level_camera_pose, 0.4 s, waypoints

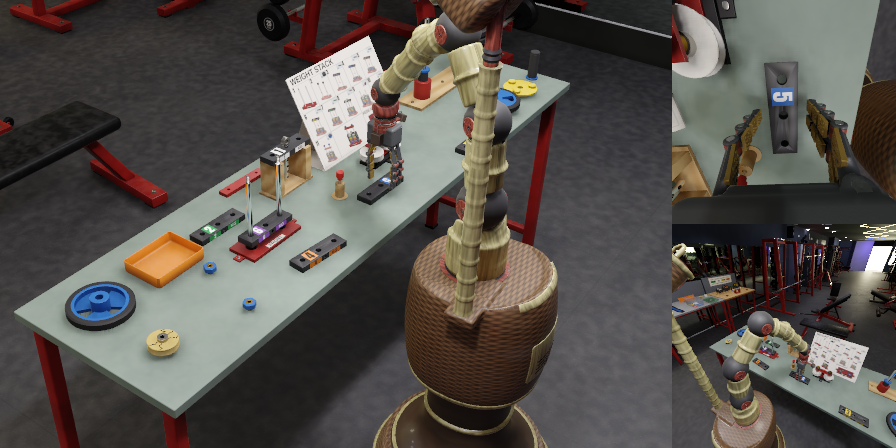R 151 1419 2298, 1 100 -1, 80 -1 -61, 73. Base. Camera 1463, 1 57 82, 100 -1 0
R538855825501600499580499439073 B500500500

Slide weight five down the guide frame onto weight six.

R538860825500600500580500439059
